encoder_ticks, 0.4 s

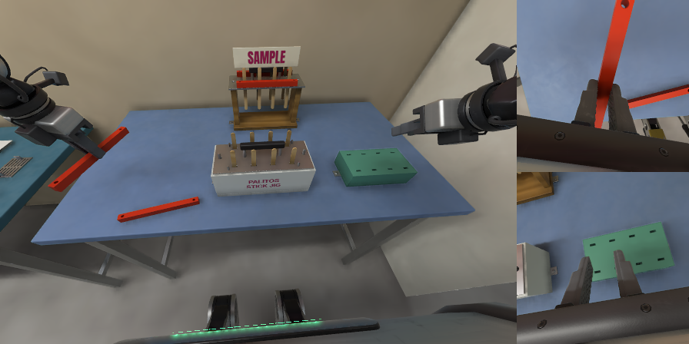R joints 102 95 -93 133 -110 66 42, 416 -360 207, 65 0 -76, 0 -100 0, 28. L joints 60 69 -46 103 -100 98 12, 448 369 158, 17 -4 -99, -28 -96 0, 15. Torso joints 376. Base. Head -4 50. Camera 117 -5 444, 64 -4 -76, -7 -100 0
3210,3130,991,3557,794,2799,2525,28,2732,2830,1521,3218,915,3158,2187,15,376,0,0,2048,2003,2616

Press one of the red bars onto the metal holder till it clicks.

3209,3131,990,3557,792,2796,2525,28,2835,2674,1475,3222,923,3235,2148,0,377,0,0,2048,2003,2616
